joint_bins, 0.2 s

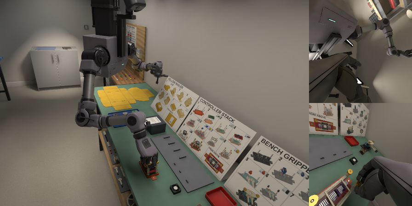R joints 8 33 102 13 -77 34, 507 -487 88, -1 -1 -100, 88 -47 0, 13, tips 15 32 124, 22 62 125, 5 60 125, -12 41 57, -27 39 52. L joints -11 53 138 158 -36 -166, 358 108 349, 74 -64 18, 66 65 -39, 96, tips 15 12 123, 26 -105 124, 5 -106 125, -16 -106 122, -40 -102 103. Torso joints 471. Base. Camera 694 -1106 727, -26 86 -44, 95 32 7

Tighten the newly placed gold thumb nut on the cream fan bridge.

121 159 124 207 159 47 40 128 127 128 128 129 128 128 130 128 128 127 132 128 127 131 128 129 128 129 128 127 255 128 128 128 128 128 128 128 128 128 128 128 128 128 128 128 128 128 128 128
